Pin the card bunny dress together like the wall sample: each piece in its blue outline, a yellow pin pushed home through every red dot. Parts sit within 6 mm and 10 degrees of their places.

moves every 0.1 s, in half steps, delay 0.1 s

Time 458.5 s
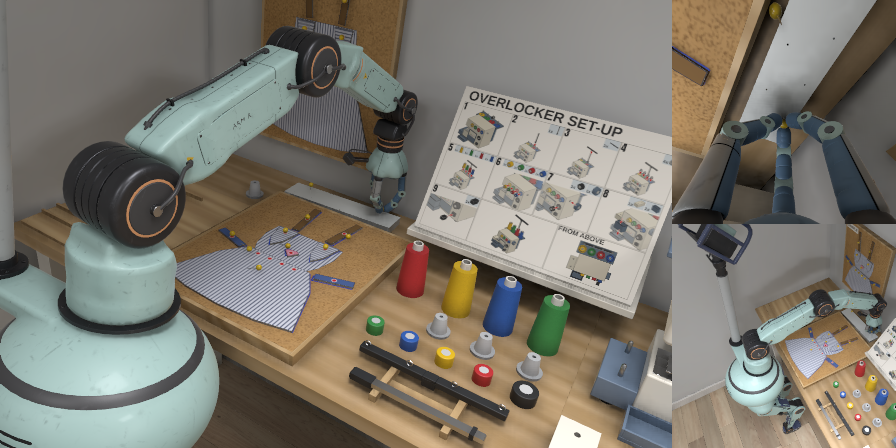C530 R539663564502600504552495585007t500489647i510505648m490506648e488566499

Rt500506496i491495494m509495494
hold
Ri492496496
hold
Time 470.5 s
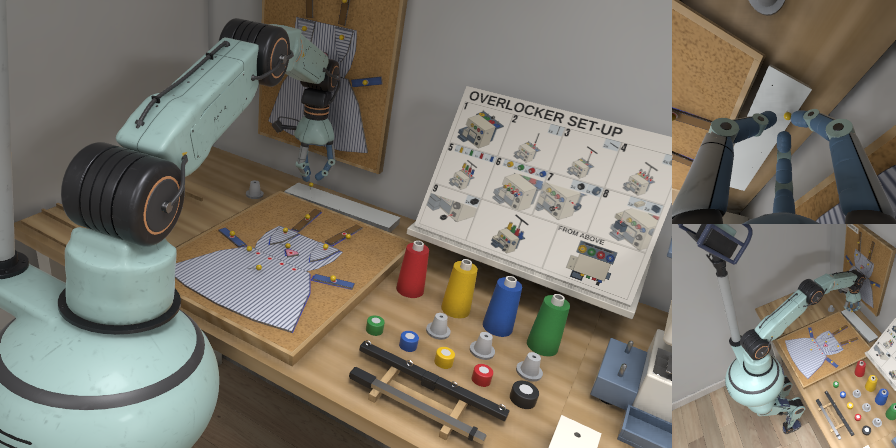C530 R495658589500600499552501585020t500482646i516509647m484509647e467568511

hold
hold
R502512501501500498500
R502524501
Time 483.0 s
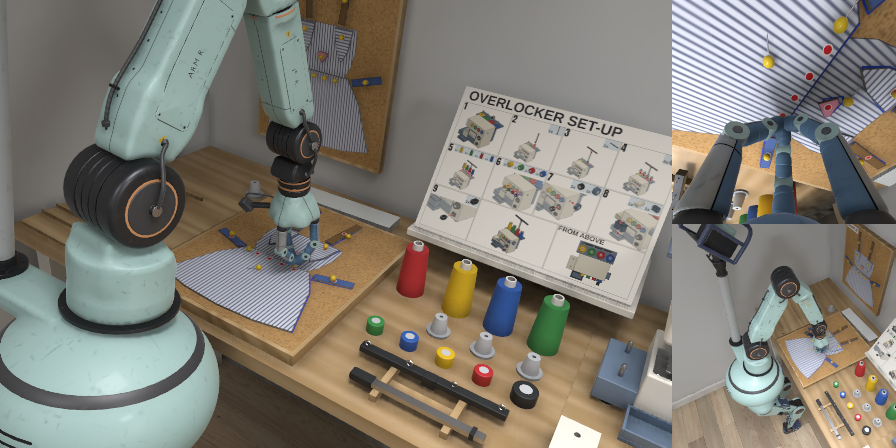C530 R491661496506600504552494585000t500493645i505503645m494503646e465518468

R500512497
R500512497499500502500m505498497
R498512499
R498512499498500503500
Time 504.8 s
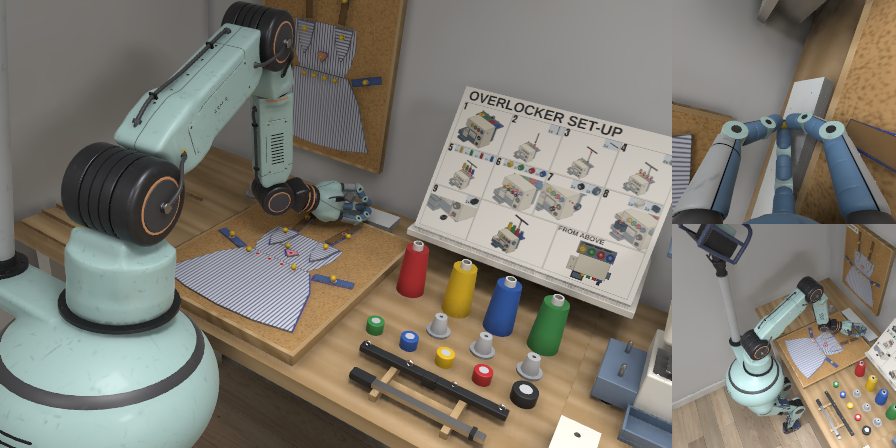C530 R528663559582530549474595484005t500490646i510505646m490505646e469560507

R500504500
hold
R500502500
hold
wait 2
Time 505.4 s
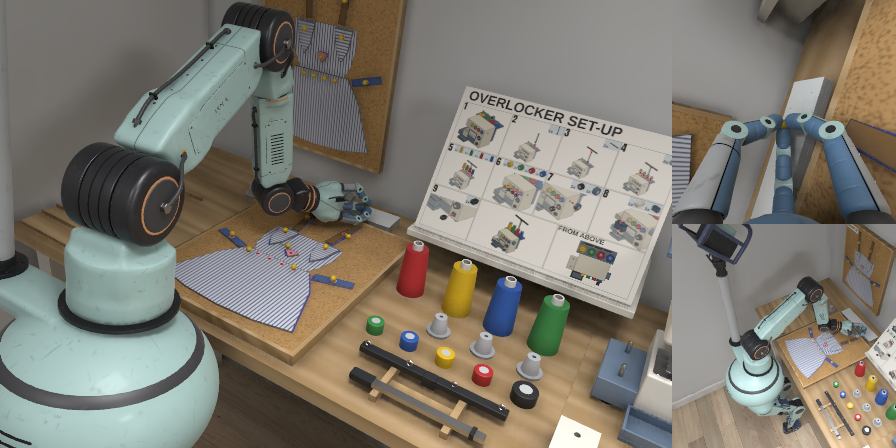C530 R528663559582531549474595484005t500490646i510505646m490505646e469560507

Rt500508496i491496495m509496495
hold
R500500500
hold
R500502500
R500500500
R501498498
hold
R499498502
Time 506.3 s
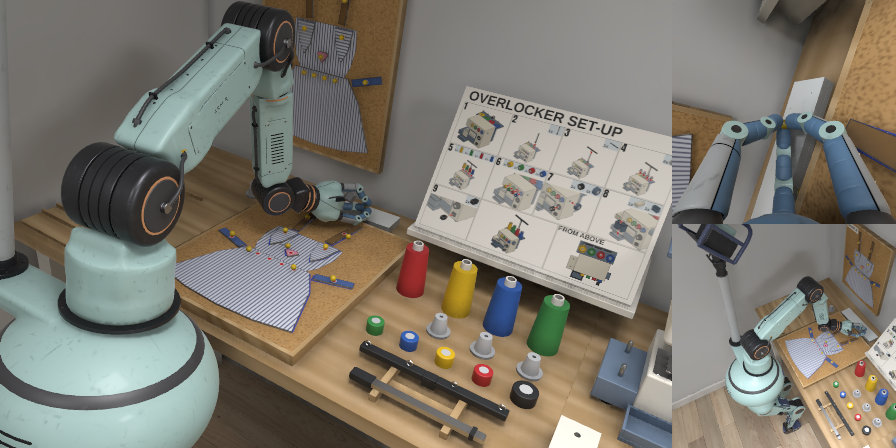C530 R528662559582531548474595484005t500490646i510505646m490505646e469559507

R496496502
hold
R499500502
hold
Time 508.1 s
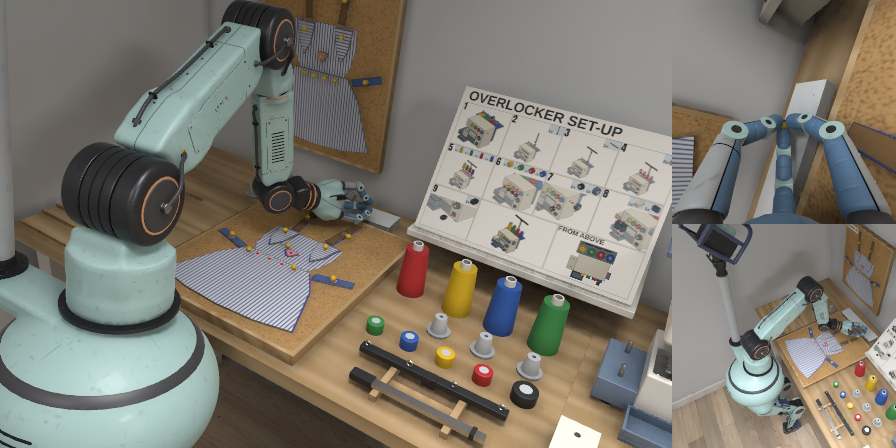C530 R528662559582531549474595484005t500490646i510505646m490505646e469559507

hold
R500502500
hold
R500502500
hold
R500502500
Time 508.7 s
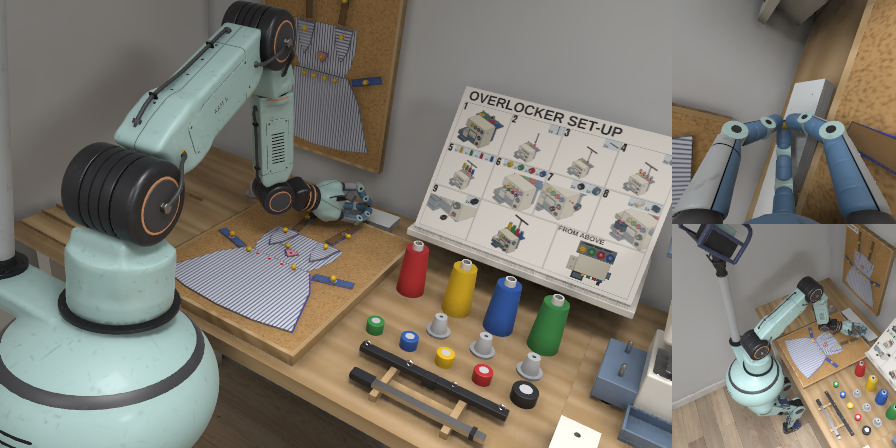C530 R528662559582531549474595484005t500490646i510505646m490505646e469559507

hold
R500502500
R499502502
R500500500
R500498497
hold
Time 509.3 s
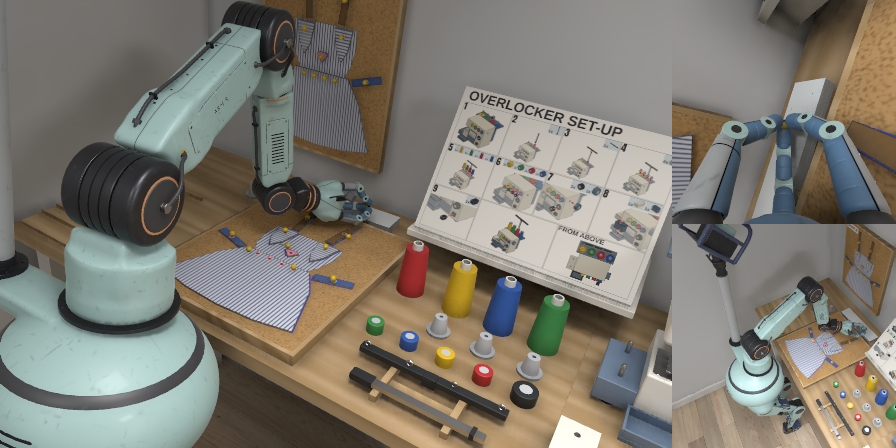C530 R528662559582531549474595484005t500490646i510505646m490505646e469559507

R498498499
R497496500
R497498500
hold
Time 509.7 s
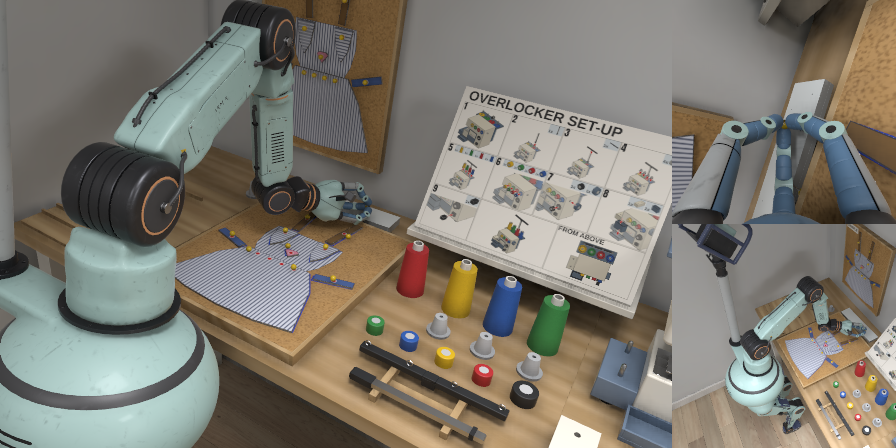C530 R528662559582531549474595484005t500490646i510505646m490505646e469559507

hold
R500502500
hold
R500502500
hold
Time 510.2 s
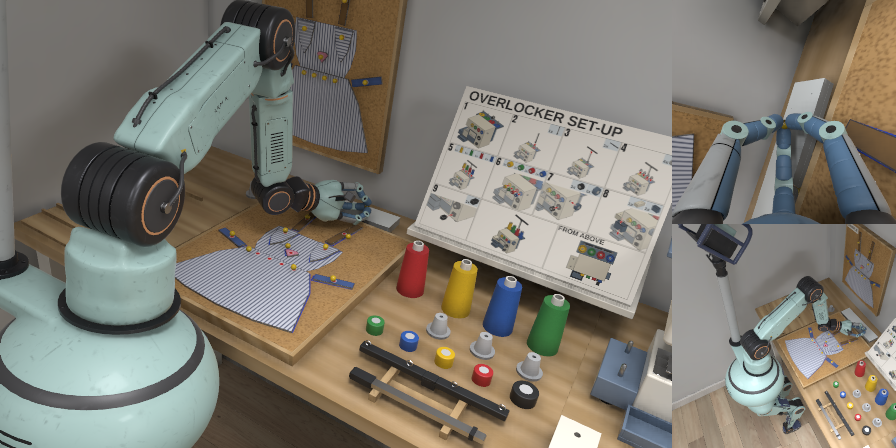C530 R527662559582531549474595484005t500490646i510505646m490505646e469559507

R500502500
hold
R500502500
hold
R503502500t500508495i491495495
R500500500
R497498500
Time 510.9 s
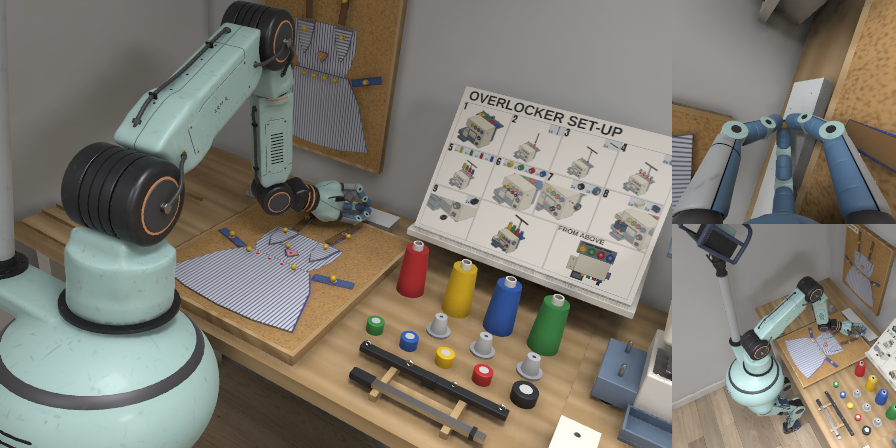C530 R528662559582531549474595484005t500490646i509505646m490505646e469559507

hold
R498496503
R499496504
hold
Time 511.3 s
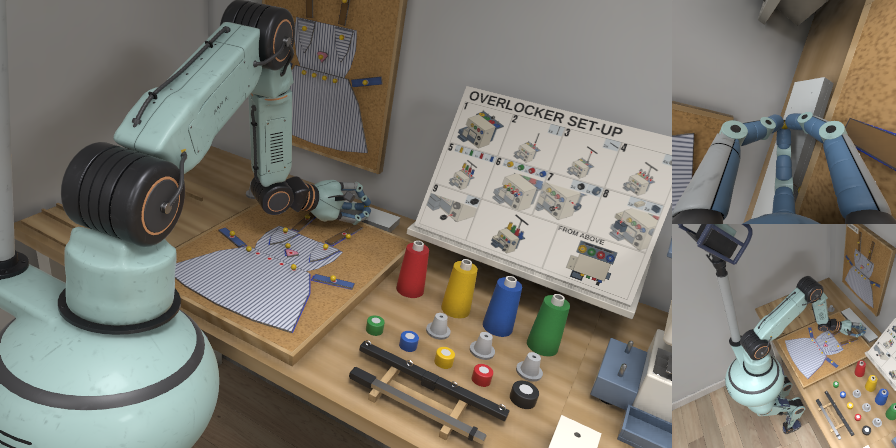C530 R527662560582531549474595484005t500491645i510505646m490505646e468559507

R500502500
hold
R500502500
hold
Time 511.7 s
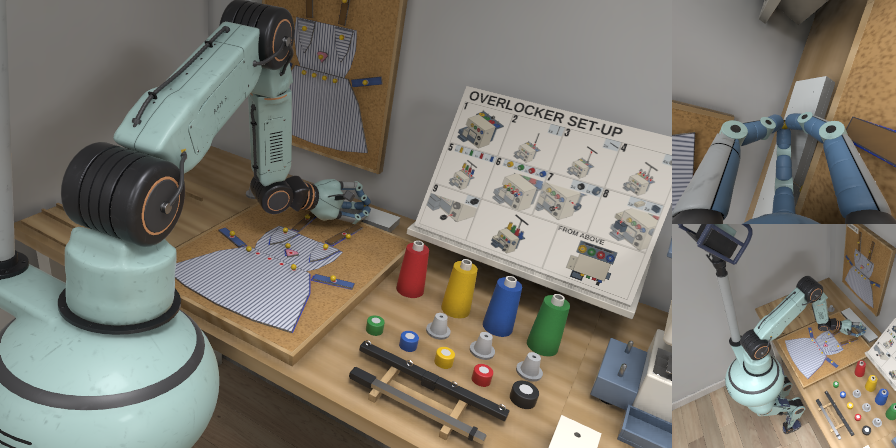C530 R527662560582531549474595484005t500491645i510505646m490505646e468559507

R500502500
R500502500
R500502500
hold
R500502500
hold
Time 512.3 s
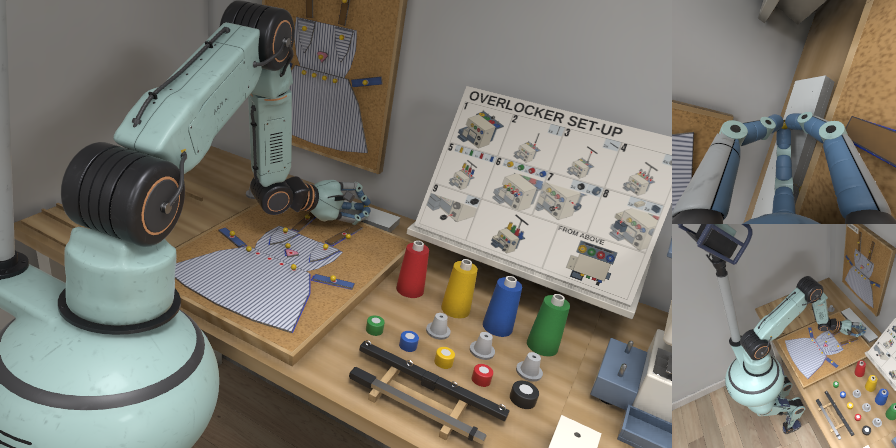C530 R527662560582531549474595484005t500490645i510505646m490505646e468559507

hold
R500500500
R501498498
hold
R503500500
R503500500
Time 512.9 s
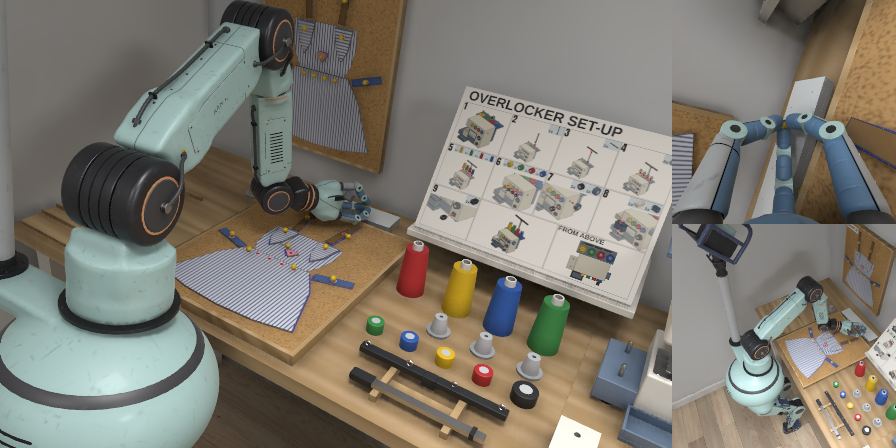C530 R527662559582531549474595484005t500490645i510505646m490505646e468559507

hold
hold
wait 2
R500502500
hold
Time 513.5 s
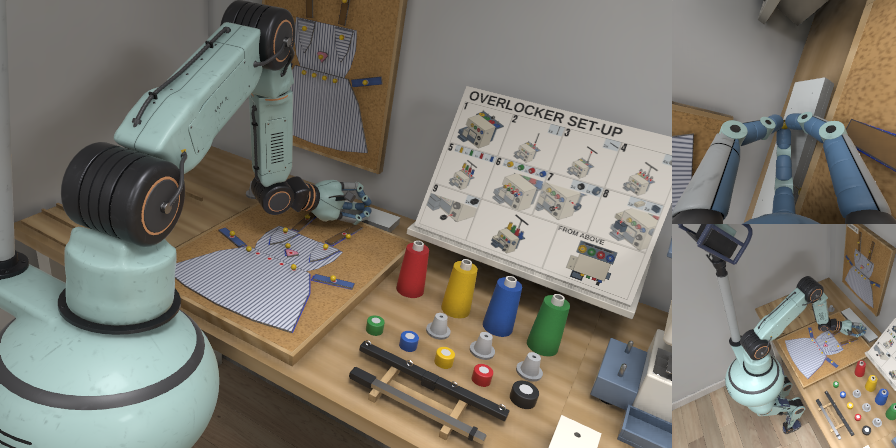C530 R527662559582531549474595484005t500490645i510505646m490505646e469559507

R500502500
hold
R500502500t500507497
hold
R500502500
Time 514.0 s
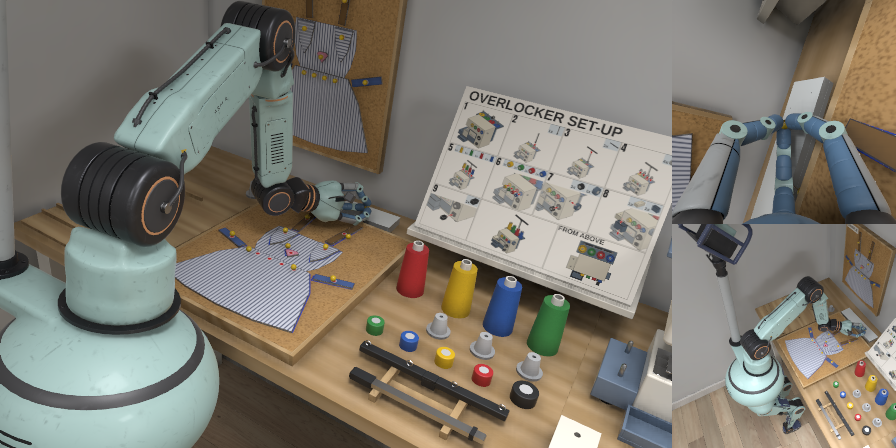C530 R527663559582531549474595484005t500490646i510505646m490505646e469559507

hold
hold
R500498500
hold
R501498498
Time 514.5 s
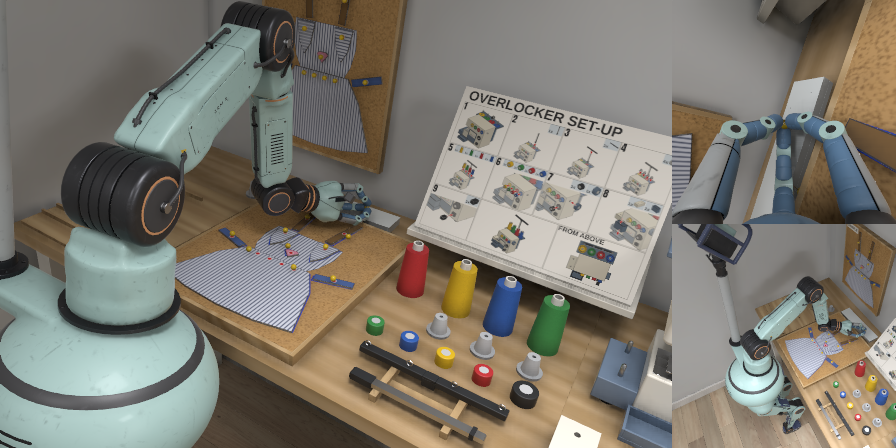C530 R527662559582531549474595484005t500490646i510505646m490505646e469559507

R498498499
R499496502
R499498502
hold
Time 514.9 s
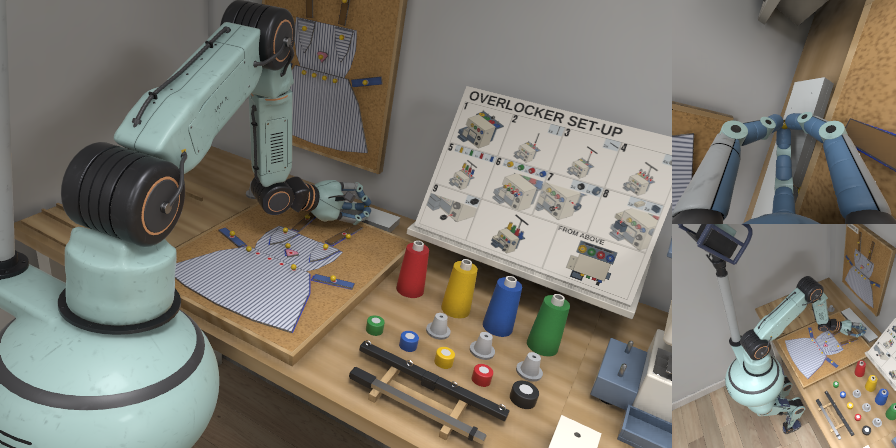C530 R527662559582531549474595484005t500490646i510505646m490505646e468559507

R500502500
R500502500
R500502500
R500502500
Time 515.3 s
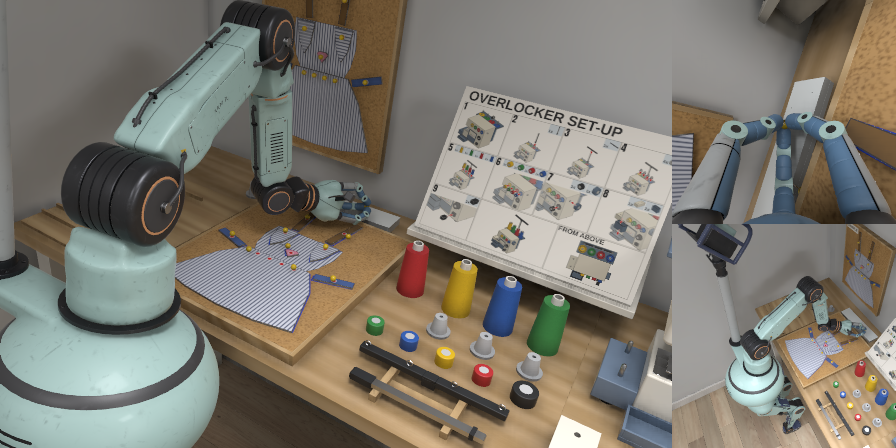C530 R527662559582531549474595484005t500490646i510505646m490505646e468559507

R500502500
R500502500
hold
R500502500
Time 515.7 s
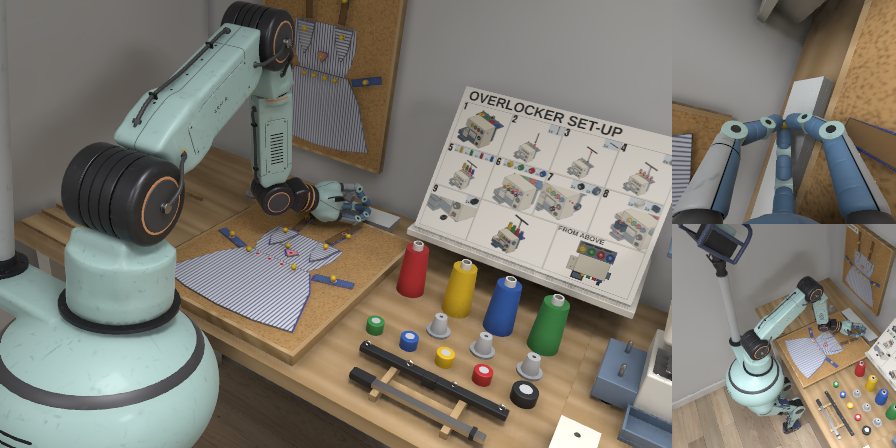C530 R527663559582531549474595484005t500490646i510505646m490505646e469559507

hold
R499502502
R499502502
R500502500
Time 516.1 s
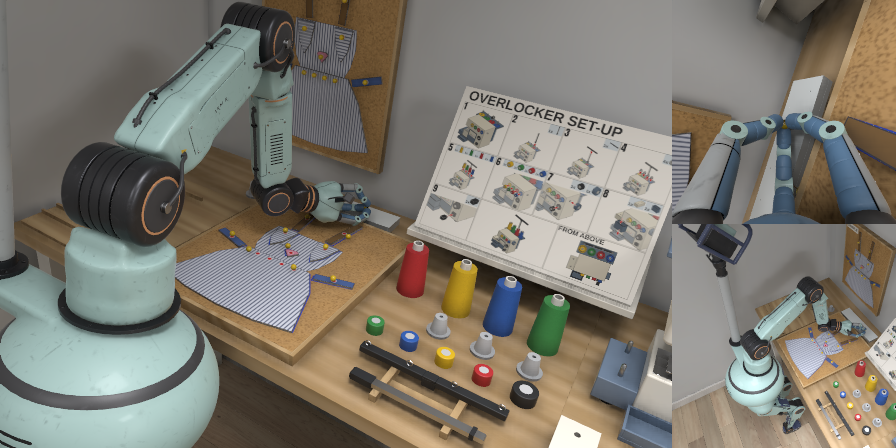C530 R527663559582531548474595484005t500490646i510505646m491506646e468560507

R500504500i490496495m508495496
hold
R500504500
R500504500497500500500
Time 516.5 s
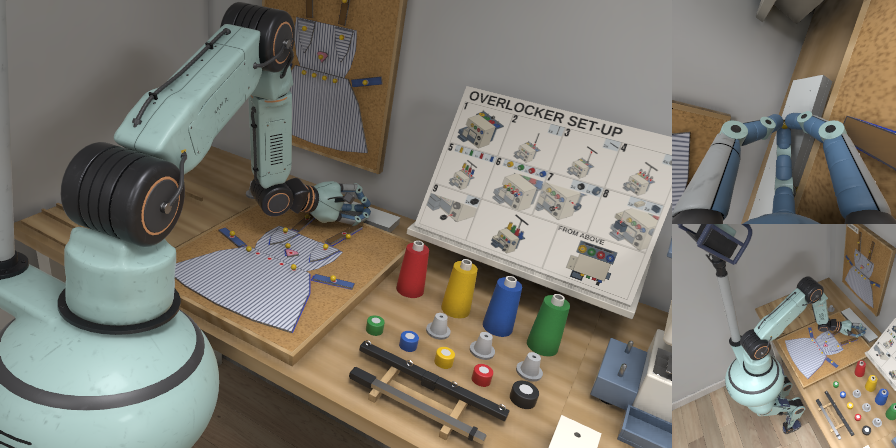C530 R527663559582531548474595483005t500490646i510505646m490505646e469560507

R500502500493500502500
R500500500493500502500
R500500500493500502500
R500500500494500501500
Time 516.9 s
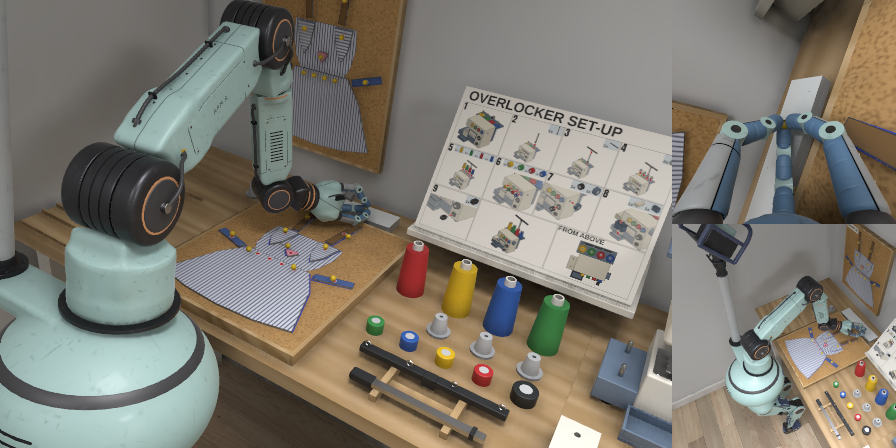C530 R527664559581535547472594478005t500490646i509506646m490505646e468558507

R500502500
hold
R500502500
R500502500
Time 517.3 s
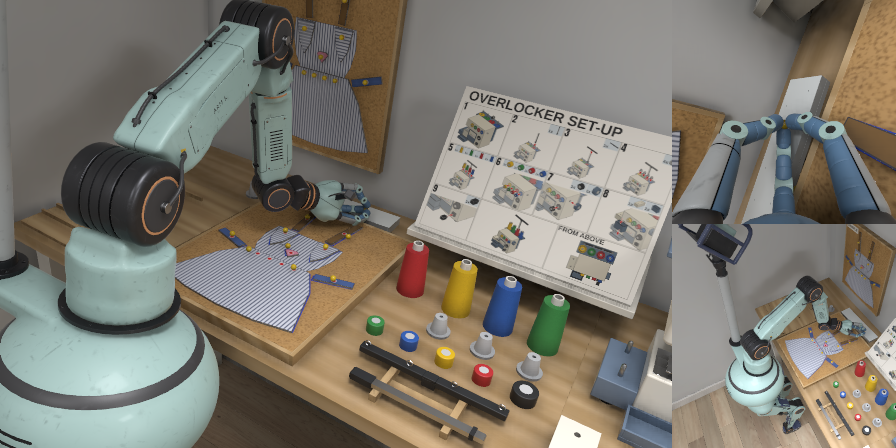C530 R527664559581535546473593477005t500490646i509506646m490505646e468558507

R500504500
hold
R501504498
R501504498499500502500
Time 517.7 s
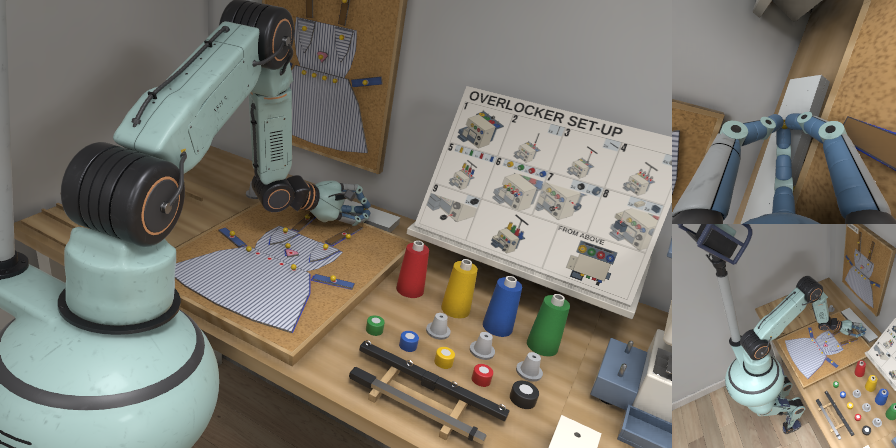C530 R527664559581535546473593477005t500490646i509505646m490505646e468559507

R500502500496500502500m510495495
R500502500496500502500
R500502500496502502500
hold
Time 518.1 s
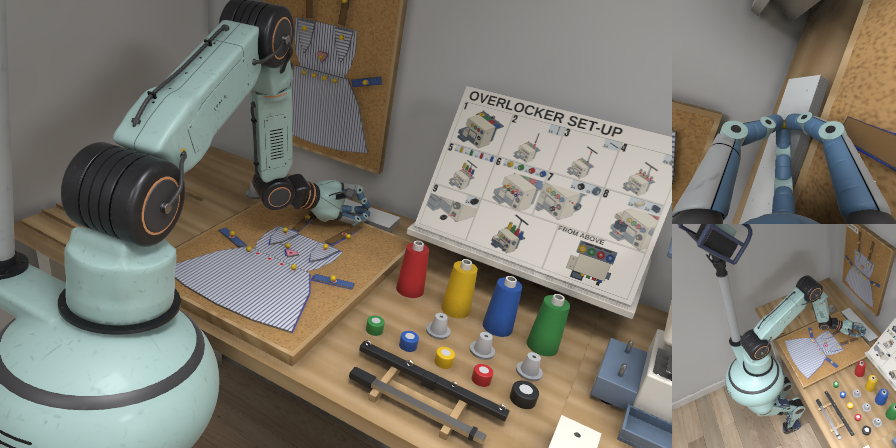C530 R527664559581538545471592475005t500490646i509506646m490504646e468558506

R500500500
hold
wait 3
Rm510497494
hold
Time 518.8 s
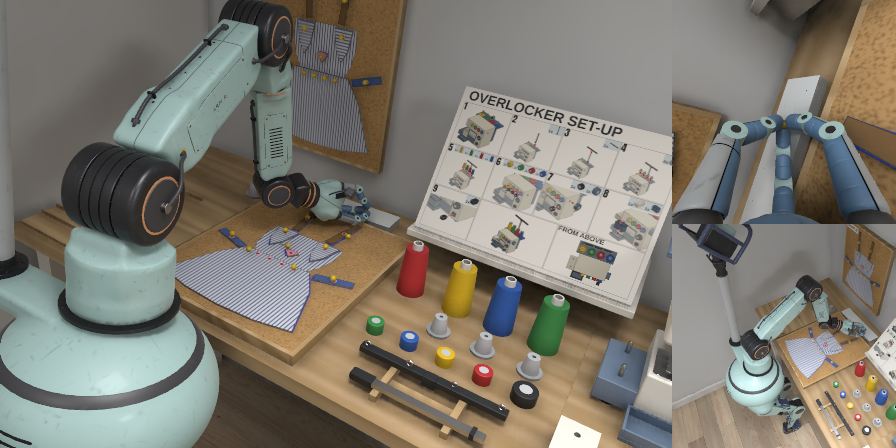C530 R527664559581538544471592475005t500490646i509506646m490505646e468558506

Rt500506497i492495495m510497495
R500500500t500503499i496498498m504499498
R500498500t500499500i501500500m499500500
Rt500497500i502501500m498501500
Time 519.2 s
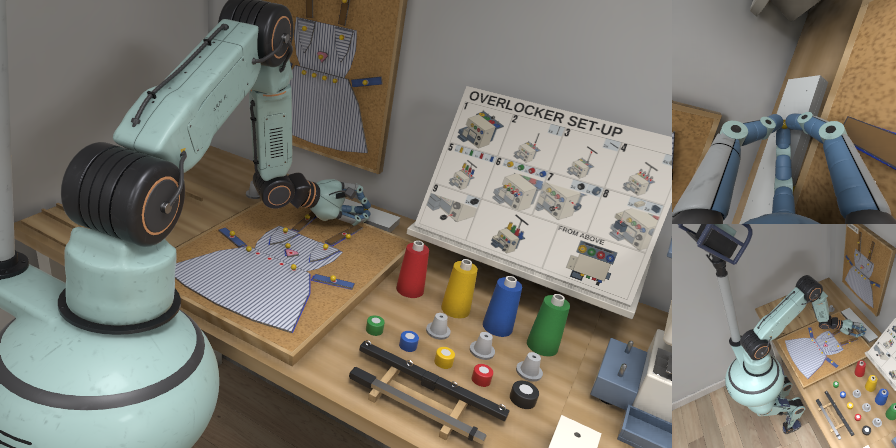C530 R527664559581538544471592474006t500490646i510506646m489505646e468557506

Rt500495500i504502500m496502500
R494494498t500493500i506504500m494504500
R485488493t500494500i505503500m494505500
R480474490
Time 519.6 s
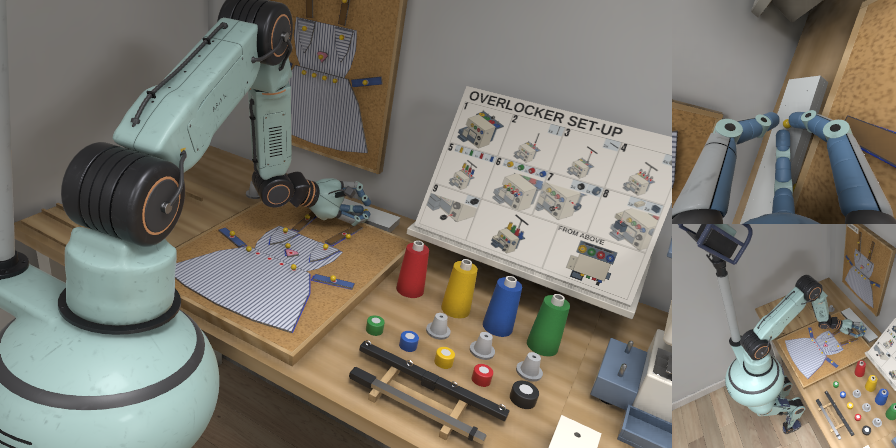C530 R526663559581538544471592474019t500483646i515509646m484508646e467556506

R481458488m499501500
R485448491504502505500m501500500
R488448493509506512500
R492462497514510518500
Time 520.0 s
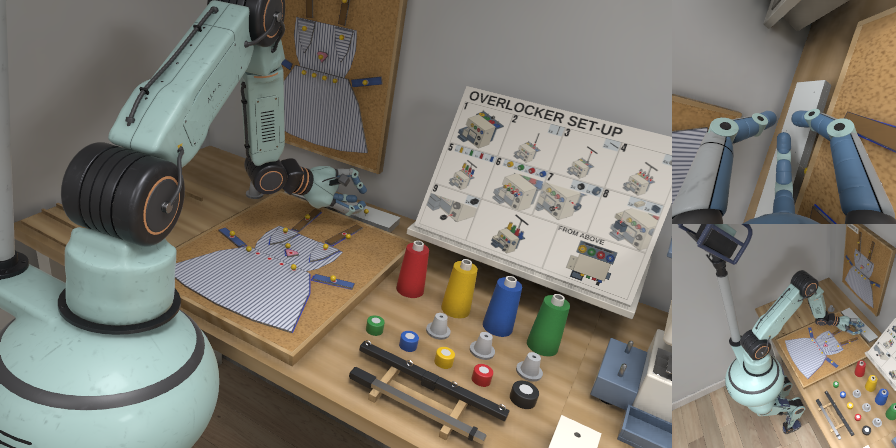C530 R522653556580540544467592478022t500481646i516510646m484509646e463546501

R499486502519514525500
R503500502519516527500
R506502502519516527500
R506500502518516526500
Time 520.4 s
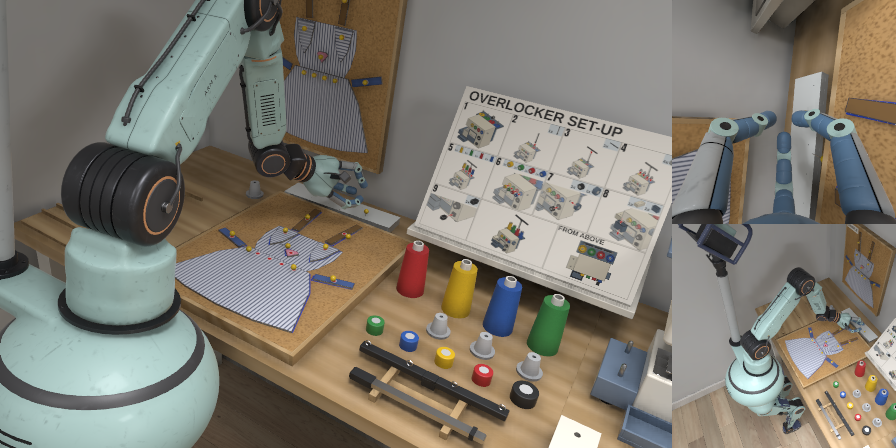C530 R522651557576549542448585495021t500481646i516510646m484509646e463541497

R503502502518516526500
R503502502518518526500
R504502501518520526500
R504502501518520526500
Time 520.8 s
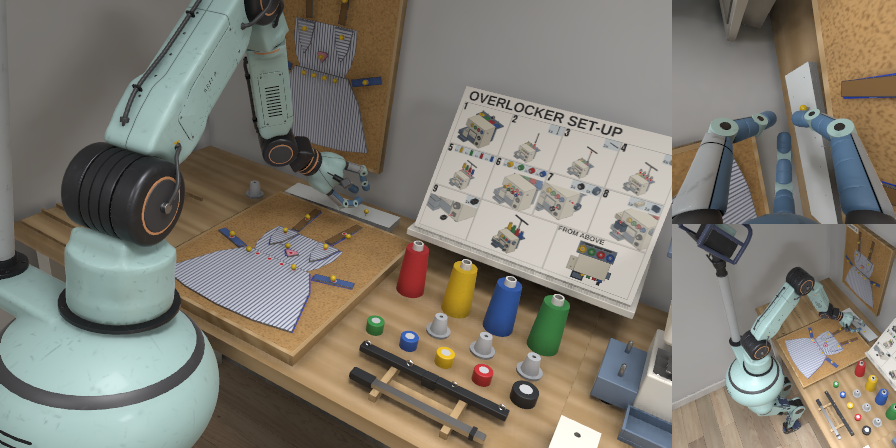C530 R523652557571559539433572514021t500481646i516510646m484509646e464538495

R503502502516520525500
R503502502515520527500
R505500504513522525500
R506502502514524524500
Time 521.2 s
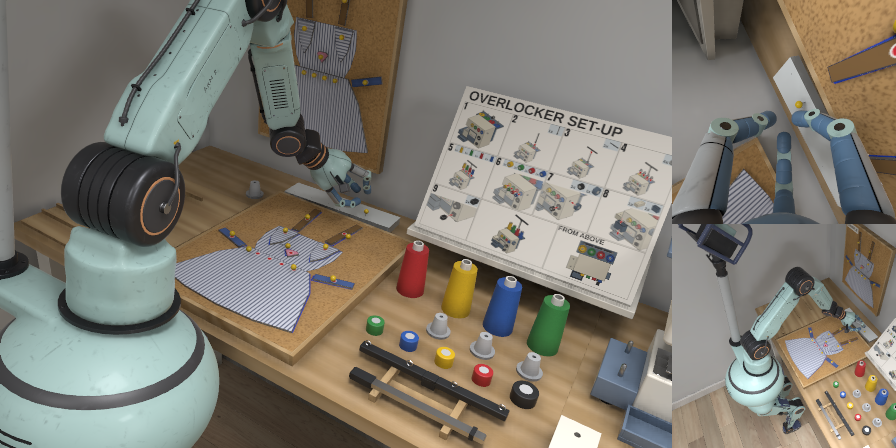C530 R524652557565568535424556534021t500481646i516510646m484509646e465536493

R504504501514522524500
R504504501513524525500
R503502502512524524500
R503502502513524523500
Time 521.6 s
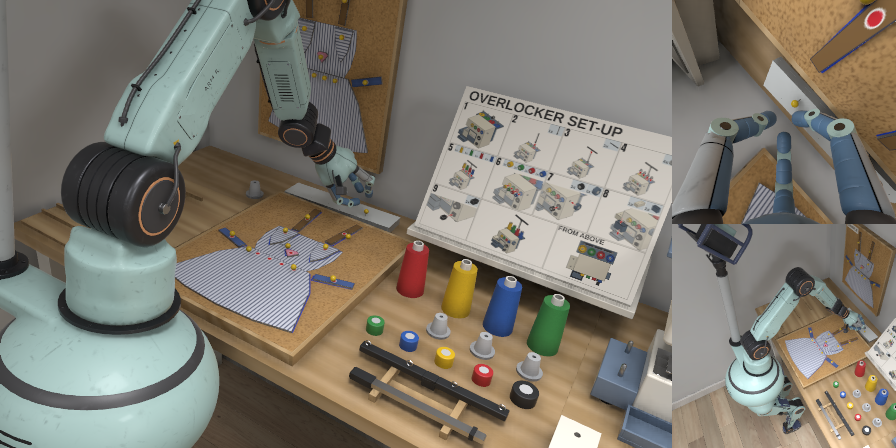C530 R524653558558575531423537552021t500481646i516510646m484509646e466536492

R504502501513526523500
R504502501510526523500
R505502504509526522500
R503502502509528522500
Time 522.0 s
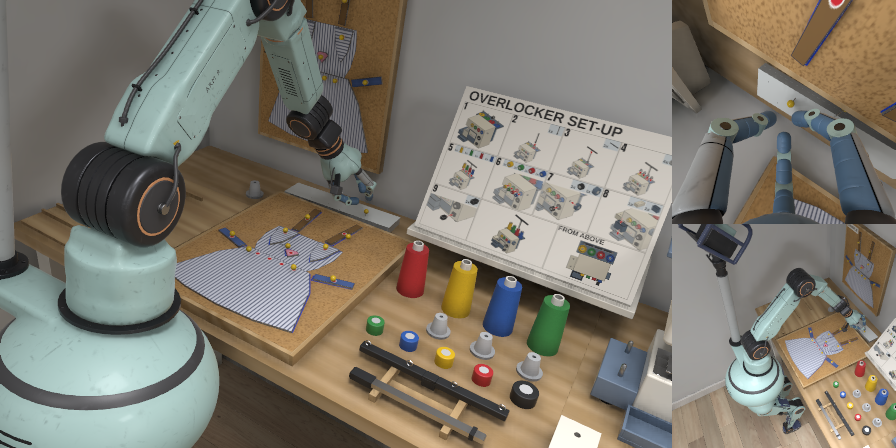C530 R525654558550582527431520569021t500481646i516510646m484509646e468536491

R504502501509528522500
R504502501509530522500
R503504502509530522500
R503504502507530520500
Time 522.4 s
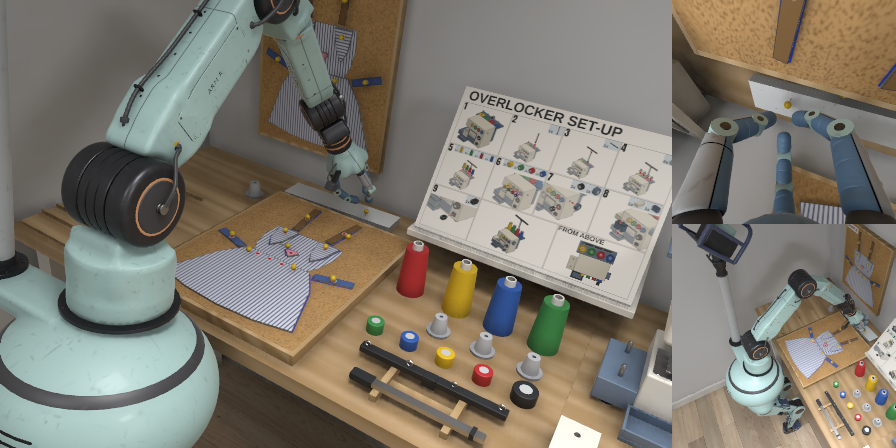C530 R526655558542588523446505584021t500481646i516510646m484509646e470537491

R504502501507530520500
R504502501507530520500
R503504502505530519500
R503504502503530520500
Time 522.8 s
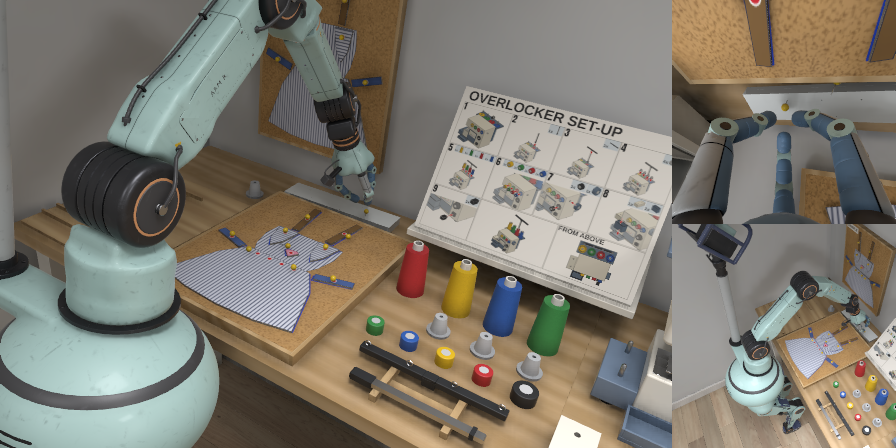C530 R527655559533593518466494594021t500481646i516510646m484509646e472539492

R505502504503532520500
R505502504504532518500
R503502502502532517500
R503502502499532517500
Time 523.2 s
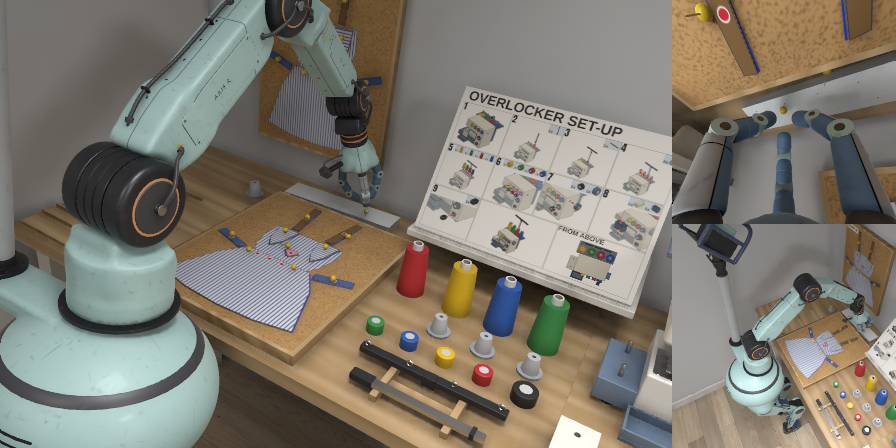C530 R527656559524596513491489599021t500481646i516510646m484509646e475543493

R505502504499532517500
R506504502501532516500
R506502502499532514500
R505502504498532516500
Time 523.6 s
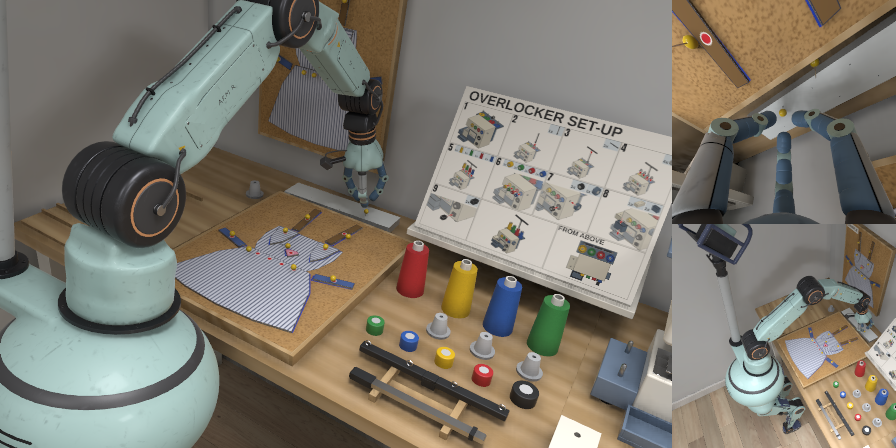C530 R528656559514599508517490598021t500481646i516510646m484509646e478547494

R505504504496532515500
R504504501496534515500
R504502501495534514500
R504502501496528512500
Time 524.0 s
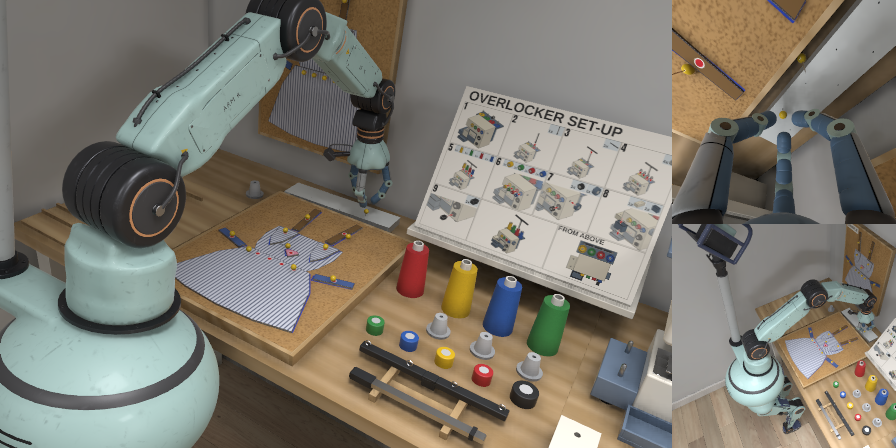C530 R529657560504600502542496591021t500481646i516510646m484509646e482553496

R503502502495522509500
R503502502498514506500
hold
hold
